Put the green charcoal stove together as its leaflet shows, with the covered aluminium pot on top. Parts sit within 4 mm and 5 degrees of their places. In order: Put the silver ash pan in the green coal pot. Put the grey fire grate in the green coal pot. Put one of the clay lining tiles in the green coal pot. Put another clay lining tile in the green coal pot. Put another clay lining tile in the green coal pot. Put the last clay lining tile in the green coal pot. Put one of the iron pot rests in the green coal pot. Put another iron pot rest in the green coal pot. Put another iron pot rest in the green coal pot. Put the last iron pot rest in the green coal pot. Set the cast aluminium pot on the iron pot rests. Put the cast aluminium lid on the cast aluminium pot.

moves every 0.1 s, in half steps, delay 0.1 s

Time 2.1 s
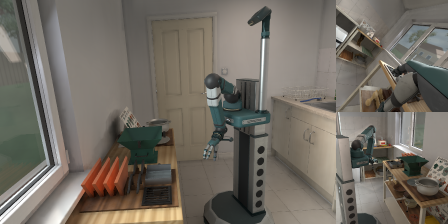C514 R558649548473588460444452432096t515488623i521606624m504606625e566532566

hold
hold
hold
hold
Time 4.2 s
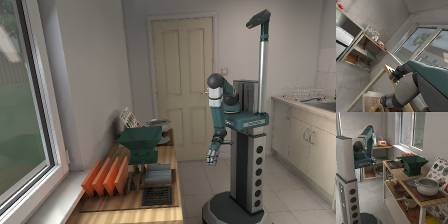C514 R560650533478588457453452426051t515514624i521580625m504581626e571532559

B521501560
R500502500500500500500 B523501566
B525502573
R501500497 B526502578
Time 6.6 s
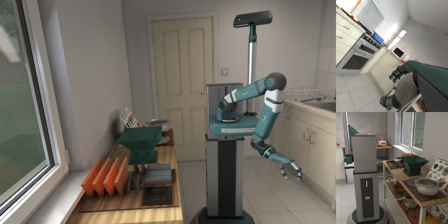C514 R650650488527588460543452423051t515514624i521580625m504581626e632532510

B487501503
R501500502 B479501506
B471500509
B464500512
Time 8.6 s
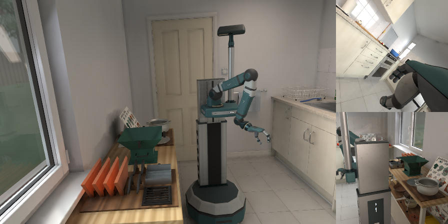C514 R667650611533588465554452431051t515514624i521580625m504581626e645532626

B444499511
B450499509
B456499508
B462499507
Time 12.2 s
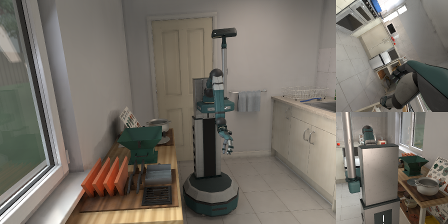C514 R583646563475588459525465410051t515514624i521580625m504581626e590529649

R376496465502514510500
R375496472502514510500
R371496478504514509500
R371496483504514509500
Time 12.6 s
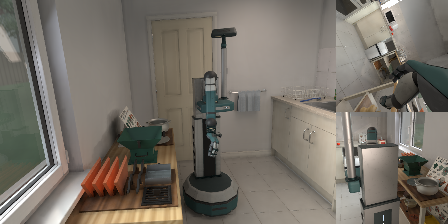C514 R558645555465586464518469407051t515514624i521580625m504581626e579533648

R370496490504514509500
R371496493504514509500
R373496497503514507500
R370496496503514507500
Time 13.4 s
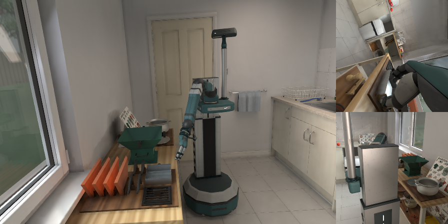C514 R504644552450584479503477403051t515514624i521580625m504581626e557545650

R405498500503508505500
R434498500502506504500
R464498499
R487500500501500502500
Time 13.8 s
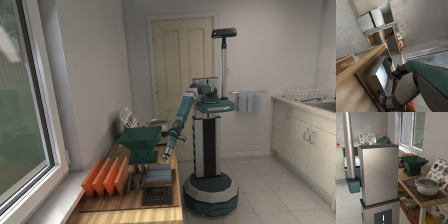C514 R486644552447583483498479402051t515514624i521580625m504581626e549555652

hold
hold
hold
R491514500
R479530498498502501500
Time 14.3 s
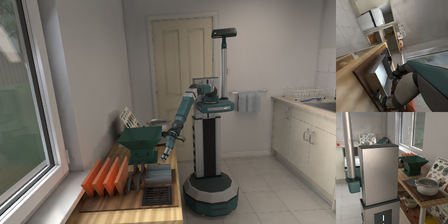C514 R486644552446583483499480402051t515514624i521580625m504581626e549557652

R475536498
R478532499498502501500
R482528499
R483526501500502500500
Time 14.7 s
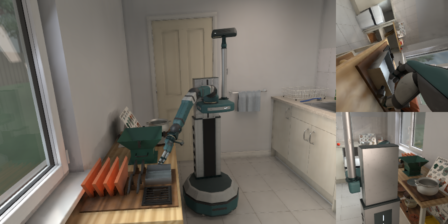C514 R481650551446582484497479402051t515514624i521580625m504581626e547564652

R485526500
R485522500
R491512500
hold
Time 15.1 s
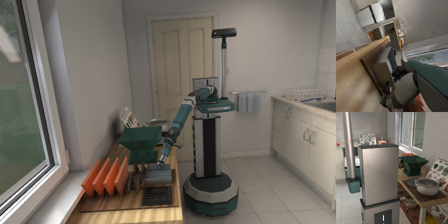C514 R478655552445582485496479402051t515514624i521580625m504581626e546572652

R500500500500500500500
Rt500505500i500495500m500494499
hold
Rt500505500i500495500
Rt500504500i500495500
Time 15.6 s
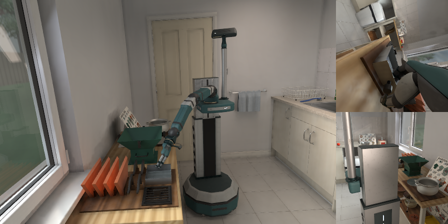C514 R478656552445582485496479402044t515517624i521576625m504576625e546573652

Rt500503500i500496500m500501500
Rt500503500i500496500
Rt500503500i500501500
Rt500504500
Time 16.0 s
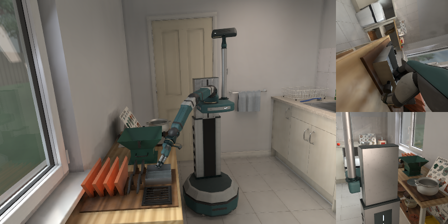C514 R478656551445582485496479402038t515522624i521573625m504577625e546573652

hold
Rt500503500
Rt500503500
Rt500503500
Rt500503500
Rt500504499i500496499m500498499
Rt501516496i500488498m500494499
Rt502527491i499481496m500490498
Rt503529489i499480495m500490498
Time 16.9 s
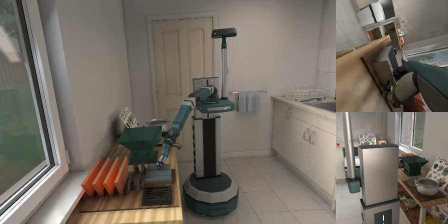C514 R478656552445582485496479402030t515528624i521572625m504575625e546573652

Rt503530488i499480494m500489497
Ri499479494m500489497
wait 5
R499498498
hold
hold
hold
R503482501
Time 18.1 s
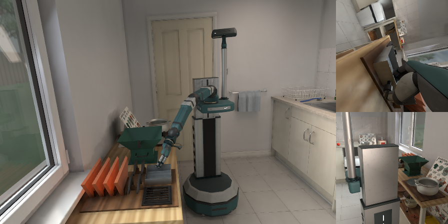C514 R478656551445582485496480402029t515528624i521571625m504575625e546573652

R509468500498500501500
R524460500498498501500
R540464501498496501500
R547468501498494501500t506529489m500487497
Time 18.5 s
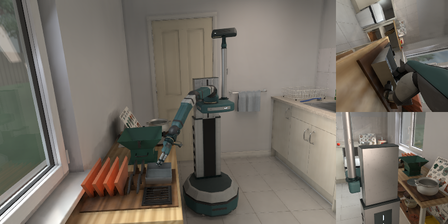C514 R480652552445582485497480402030t513529624i521572626m504576625e547567652

R542474500
R526484499
R513492499
Rt508529489m500487496
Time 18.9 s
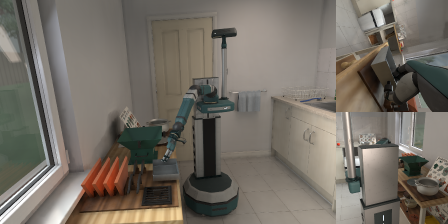C514 R487647552446582483500480402030t513529624i521572626m504576626e550557651

hold
hold
R504496498496500500500
R505496502
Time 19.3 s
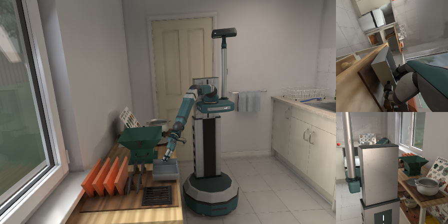C514 R487647552446582483500480402030t514529624i521572626m504576626e550557652

R520492519
R536484540
R556478564495500498500
R572476584494500496500t508529489
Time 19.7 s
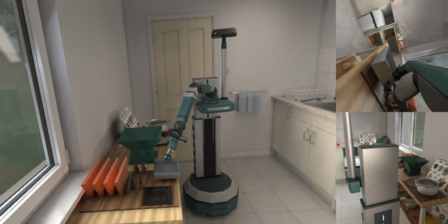C514 R490646556446582482500479402030t514529624i521572626m504576626e550550652

R579476594494500496500
R579474596495500498500
R580476597495498498500
R580476597494498496500
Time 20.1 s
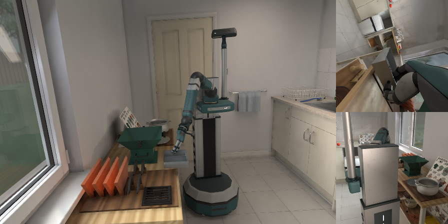C514 R507641577447582479500475403030t516529624i521572626m504575626e557527660

R582476596494498496500
R580476597494498496500
R578478596494498496500
R574480589
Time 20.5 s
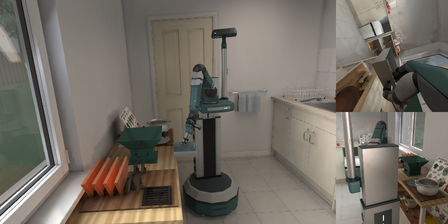C514 R522637594448582477500473404030t516529624i521572626m504575626e561518664

R560484572495498498500
R543488551
R523492527
R509496509497500499500
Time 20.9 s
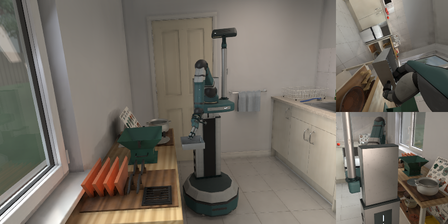C514 R535633610450583474501470404030t516528624i521572626m504575626e566510669

hold
hold
hold
hold
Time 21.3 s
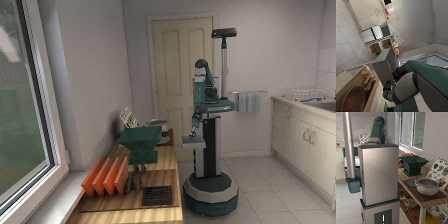C514 R535633610450583474501471404030t516528624i521572626m504575626e566510669

R504498500
hold
hold
Rt504529489m500488496
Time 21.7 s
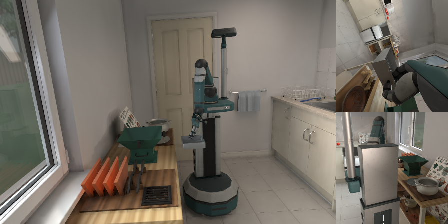C514 R535633611450583474501471404030t516528624i521572626m504575626e566510669

hold
hold
R504496500 B502500500
B507500501
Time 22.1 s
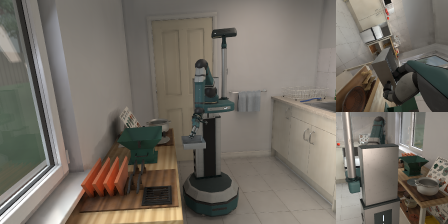C514 R535633611450583474501471404030t515529624i521572626m504575626e566510669

B515500502
B524500504
B533500505
R503498497 B541500507
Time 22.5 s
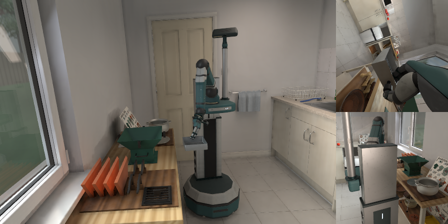C514 R537633603451583473502470405030t515529624i521572626m504575626e567510664

B547500508
B554500509
B559501510
B564501511
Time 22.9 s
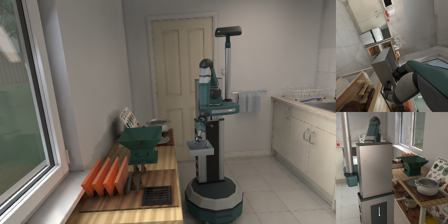C514 R542633582451583472504470405030t515529624i521572626m504575626e571510644

B568501511
B571501510
R502498499 B574501511
B575501511
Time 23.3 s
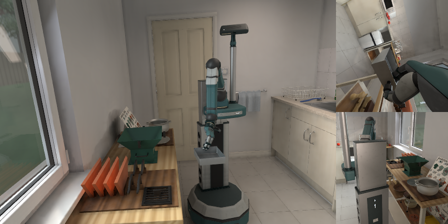C514 R552633552452583471507470405030t515529624i521572626m504575626e578510616

B574501511
B573501511
B571501511
B568501510
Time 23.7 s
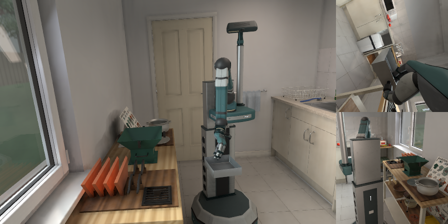C514 R562633520453583469510471405030t515529624i521572626m504575626e586510585

B564500509
B560500509
B554500510
B548500509
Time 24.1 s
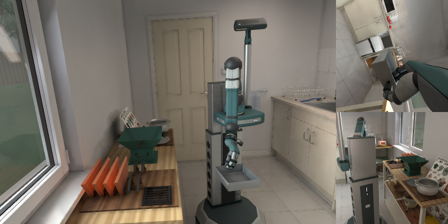C514 R571634493454583468513471405030t515529624i521572626m504575626e594510558

B540500506
B532500506
Rt506528489m501487495 B524500504
B516500503
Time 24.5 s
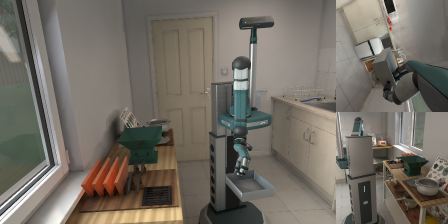C514 R578634477455583467515471406030t515529624i521572626m504575626e599510541

B508500501
B505500496
B507500486
B514500473
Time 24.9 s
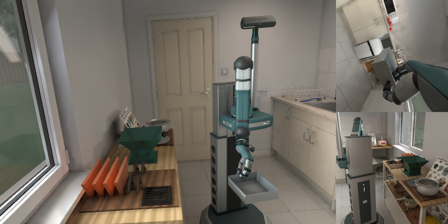C514 R578633474454583467514470406030t515528624i521571626m505575625e601510536

B522499461
R501498497 B529499450
R500498500 B534498442
B539498434
